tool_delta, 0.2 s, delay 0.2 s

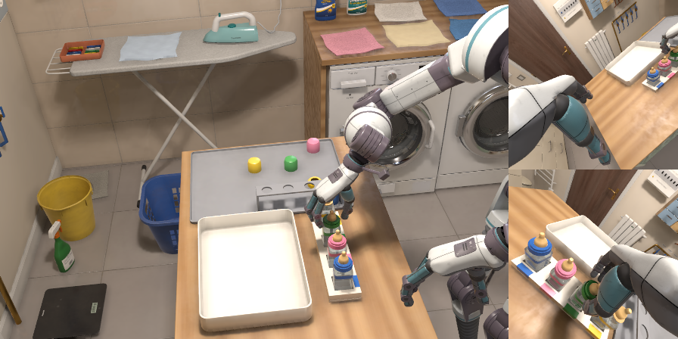R 155 1143 1265, 1 100 2, -96 1 -28, 57, tips 21 19 153, 30 97 154, 5 97 155. L 324 917 770, 0 100 0, 99 0 -13, 119, tips 21 14 152, 30 -130 154, 6 -130 154. Base. Camera 1268, -4 60 80, 100 6 0

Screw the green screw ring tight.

R497498493498501407501t500499500i500501500m500501500 L501500500500500500500 B500500500
